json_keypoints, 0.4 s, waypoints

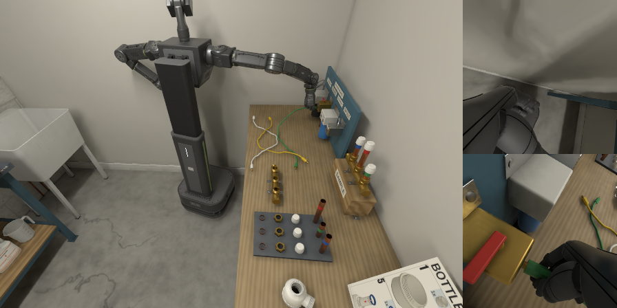R 263 -752 988, 49 -9 -87, -86 -16 -48, 0, tips 13 44 100, 19 48 104, 4 35 99, -8 34 50, -18 33 44. L 164 166 967, -7 -96 -28, -46 -22 86, 81, tips 13 10 103, 18 -89 104, 3 -90 105, -11 -90 102, -24 -88 86. Base. Camera -1090 -758 1723, 68 31 -66, 37 -93 -5
{"right": {"points": [204.2, -740.8, 1092.0, 272.0, -749.9, 992.9, 254.7, -753.1, 983.4], "thumb": [13.4, 44.0, 100.4], "index": [19.0, 47.8, 104.1], "middle": [4.3, 34.9, 99.1], "ring": [-8.2, 34.0, 50.3], "little": [-17.8, 33.2, 44.2]}, "left": {"points": [172.6, 280.8, 1001.0, 140.7, 155.0, 1010.2, 187.4, 177.1, 923.8], "thumb": [12.7, 10.3, 103.3], "index": [17.7, -89.0, 104.3], "middle": [3.4, -89.5, 105.2], "ring": [-10.5, -90.1, 102.1], "little": [-23.6, -87.9, 85.7]}, "base": [0.0, 0.0, 0.000]}

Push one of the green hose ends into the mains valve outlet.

{"right": {"points": [206.9, -750.8, 1092.7, 274.6, -762.7, 993.8, 257.2, -765.5, 984.2], "thumb": [20.4, 76.3, 73.2], "index": [15.8, 25.2, 92.2], "middle": [3.2, 23.0, 90.2], "ring": [-8.2, 34.7, 48.0], "little": [-17.6, 34.2, 43.0]}, "left": {"points": [172.0, 282.4, 1000.8, 140.2, 156.6, 1009.9, 186.9, 178.7, 923.6]}, "base": [-0.1, 0.1, 0.000]}
